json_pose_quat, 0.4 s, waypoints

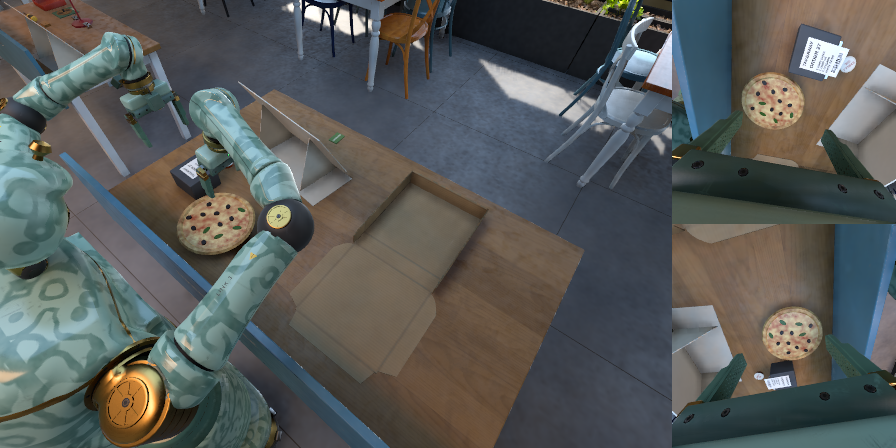R 465 74 313, -1 15 -99, -100 -2 1, 110. L 473 346 313, 1 -17 -99, 100 2 0, 110. Base. Camera 167 -500 924, 46 37 -80, 63 -78 0
{"right": {"position": [0.465, 0.074, 0.313], "rotation": [0.051, -0.713, 0.697, 0.057], "gripper": 0.110}, "left": {"position": [0.473, 0.346, 0.313], "rotation": [0.062, 0.699, 0.710, -0.059], "gripper": 0.110}, "base": [0.000, 0.000, 0.000]}

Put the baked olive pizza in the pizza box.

{"right": {"position": [0.464, 0.074, 0.314]}, "left": {"position": [0.473, 0.345, 0.313]}, "base": [0.004, 0.010, -0.010]}
